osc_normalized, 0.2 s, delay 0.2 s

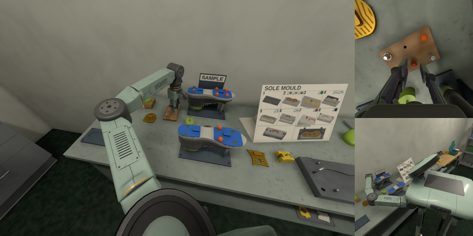R 813 -127 852, 0 0 -100, 65 -76 0, 30. Base. Head -12 45. Camera 235 -17 1351, 69 -15 -71, -21 -98 0

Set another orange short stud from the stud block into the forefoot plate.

[-0.001, -0.002, -0.012, 0.003, 0.007, 0.006, 0.50, 0.000, 0.000, 0.000, 0.000, 0.000]
